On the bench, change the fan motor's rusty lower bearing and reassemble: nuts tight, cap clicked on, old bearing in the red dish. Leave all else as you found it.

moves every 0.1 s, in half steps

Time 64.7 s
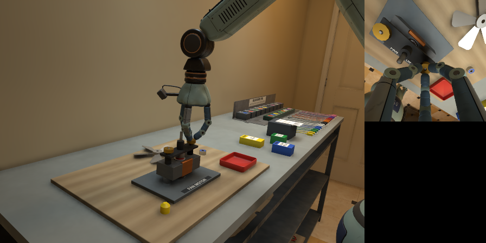C514 R510553434500600500533500594013t500485647i513507646m488506646e574442403

R498508499499390502500m498502501
R498508499499384502500
R499508502498384499500m499503502
R497508501498386499500
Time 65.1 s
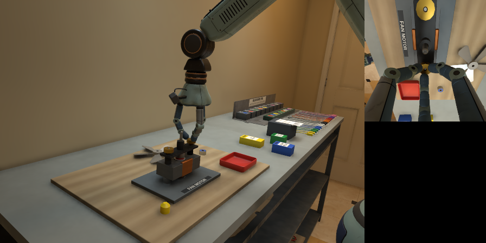C514 R510553434500600500463500593013t500485647i513507646m487505645e575442403

R497508501498386499500m498505502
R498508499498384499500m498506503
R498508499498386499500
R500508500498388499500m498507503
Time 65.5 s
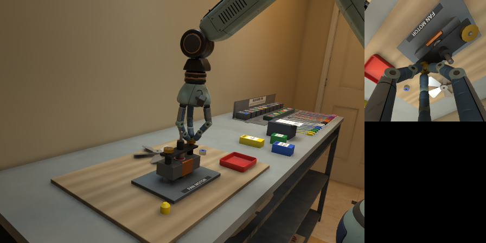C514 R510553434500600500407500536013t500485647i513507646m487504645e574442403

R500508500498384499500m498508504
R498508499498384499500
R498508499498386499500i499501500m497508504
R498508499498386499500m496509504
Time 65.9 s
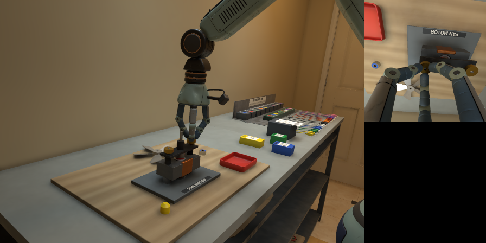C514 R510553434500600500416500446013t500485647i514507647m489505645e575442403

R499508497498386499500m495510504
R499508497498384499500i498500500
R501508498500384500500i498500500m495510504
R500508500500386500500m494510504
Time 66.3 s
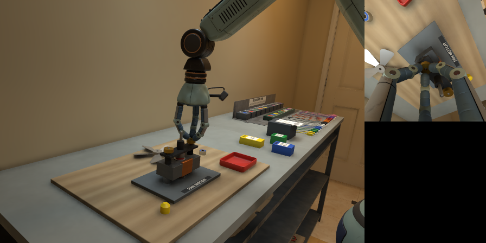C514 R510553434499600500484500401013t500485647i514508647m489506646e575441403

R499510497499388497500i498499500m494510504
R499510497499388497500i498499500
R501510498498384499500m494510504
R501510498498404499500i498498499
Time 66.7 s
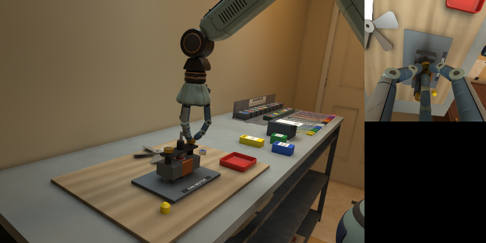C514 R510553434500600500561500421014t500485647i513509647m488507646e575441403

R501510498500444500500i498498499m493509504
hold
Rm493509504
Ri498497499
